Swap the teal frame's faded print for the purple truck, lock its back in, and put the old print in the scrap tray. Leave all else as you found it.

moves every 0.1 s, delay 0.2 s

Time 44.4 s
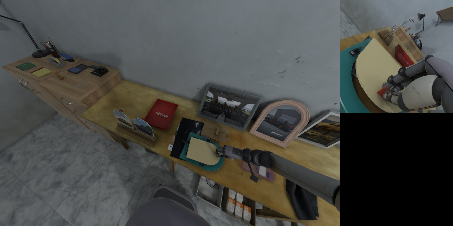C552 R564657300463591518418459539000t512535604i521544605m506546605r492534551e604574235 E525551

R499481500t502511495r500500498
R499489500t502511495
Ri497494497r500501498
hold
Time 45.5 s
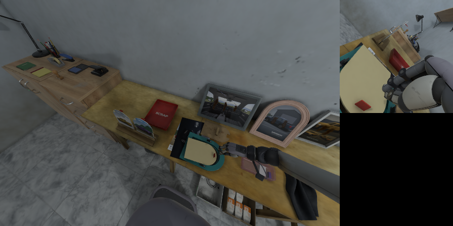C552 R564650301463591517418459539000t512536603i520541605m505544604r492536547e604570232 E525551

R493518505498490498500t501492502i501510501m501507501r500498507
R493517505498490498500t501494501i499507500r500498506
R494515504499492498500m500502500
R495510503499494498500
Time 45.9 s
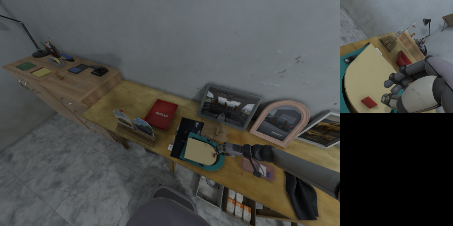C552 R562655302463592511413462531011t513528605i521551606m505551605r492534554e602572240 E525551

R497505501
hold
hold
hold
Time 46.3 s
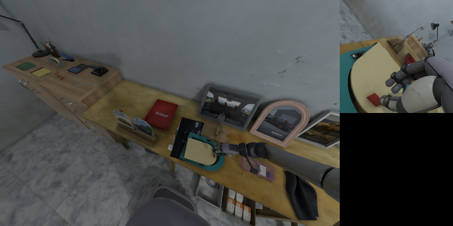C552 R561658302464593509411463527013t513527605i520552606m505552605r492533556e601574244 E525551

R499504500501500502500
R500508500501500504500
R500511499501500504500
R500510499501500504500
R499509500
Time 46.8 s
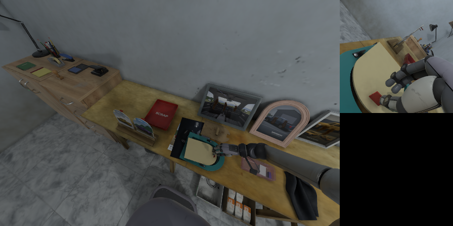C552 R561660302461592509412460527013t513527605i520552606m505552605r492533556e601576244 E525551

R499508500
hold
hold
hold
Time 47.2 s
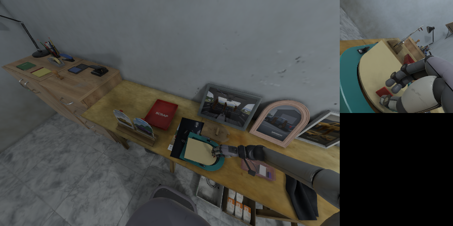C552 R561663302459591510413458526013t513527605i520552606m505552605r492533556e601579245 E525551

Rt500505500i500495500m500496500
Rt500506500i500494500m500495500
Rt500506500i500494500m500495500
Rt500506500i500493500m500495500
Rt500505500m500495500
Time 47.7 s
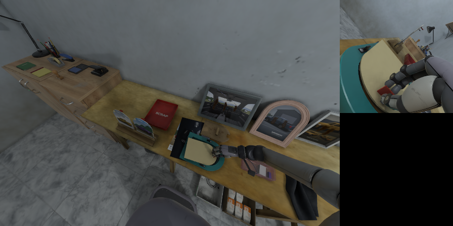C552 R561663302459591510413458526004t513531605i520548606m505548605r492533556e601580245 E525551

R499498500t500503499i499497499m500499499
R499496500t501509496i498495497m500497497r500501498
R499492500t501515493i498493496m500494496r500500497
R499487500t502516493
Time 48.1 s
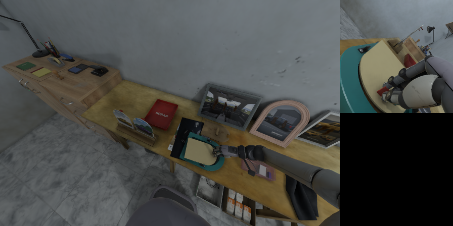C552 R561663302459591510413458526000t513533605i520545606m505546606r492533555e601579245 E525551

R499482500i498492497m499493497r500500498
R499478500r500500498
R499475500m499492496r500500498
R499473500r500500498
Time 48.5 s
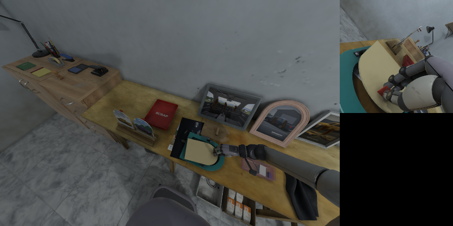C552 R561659302459591510413458526000t513535604i520545605m506546605r492534552e601576243 E525551

R499476499e501484494
R499481499r500500498
R499488500
R499494500
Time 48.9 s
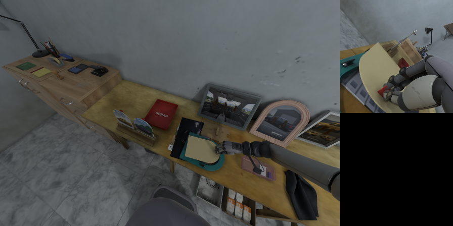C552 R561651302459591510413458527000t513535604i520545606m506546605r492534550e602570240 E525551

Rr500501499
hold
hold
R500486501
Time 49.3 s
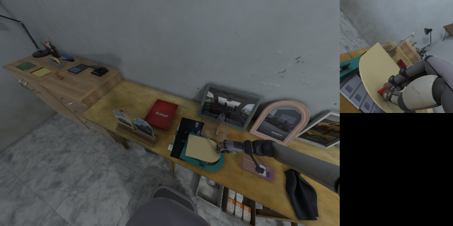C552 R561648302459591510413458527000t513535604i520545606m506546605r492534548e602569240 E525551

R501471503t502513495r500501499
R503454504
R504446506
R505440507
R506439508
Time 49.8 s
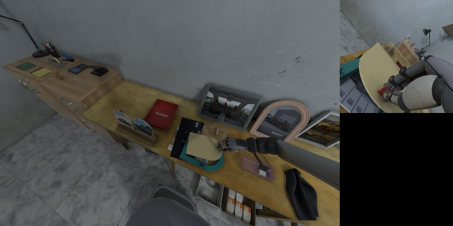C552 R562638303459591510413458526000t513535604i520545606m506545605r492535547e602563236 E525551

R506438509
R507439509
R507441509
R507445509
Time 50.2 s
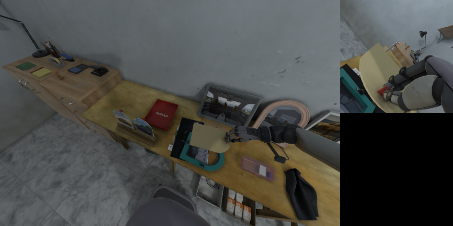C552 R564617306459591510413458527000t513535604i520545606m506545605r492536547e600554232 E525551

R505455508
R504467506
R501481503
R500491501
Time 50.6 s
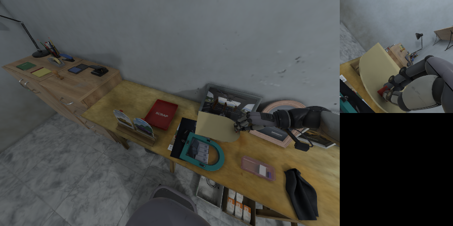C552 R567600309459591510413458527000t513535604i520545606m506545605r492536547e598548232 E525551

hold
hold
hold
hold
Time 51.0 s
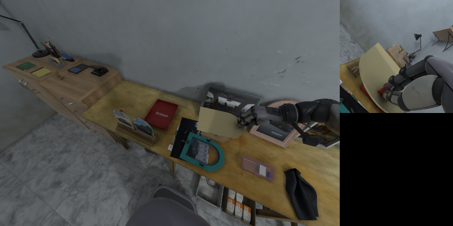C552 R568596310459591510413458527000t513535604i520545606m506545605r492536547e598547232 E525551

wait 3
R499500501
hold
hold
R498499500
hold
B500501500
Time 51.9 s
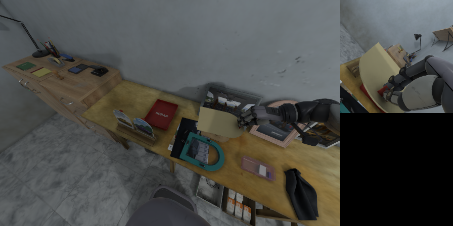C552 R568597310459591510413458527000t513535604i520545606m506545605r492536547e598548232 E525551

B500506500
B500514500
B500522500
B500529500
B500536500
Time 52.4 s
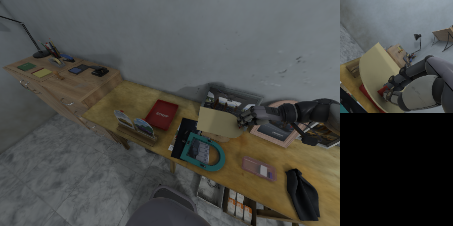C552 R567597310459591510413458526000t513535604i520545606m506545605r492536547e595547233 E525551

B500542500
B500548500
B500553500
B501558500
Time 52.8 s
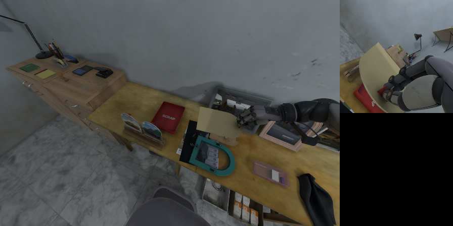C552 R567596310459591510413458526000t513535604i520545606m506545605r492536547e595547233 E525551

B501562499
B500567499
B500570500
B500572500
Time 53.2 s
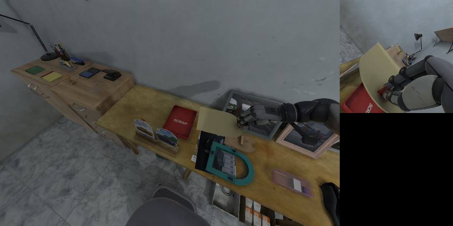C552 R567597310459591510413458527000t513535604i520545606m506545605r492536547e594547233 E525551

B500573500
B500574500
B501574500
B501574499
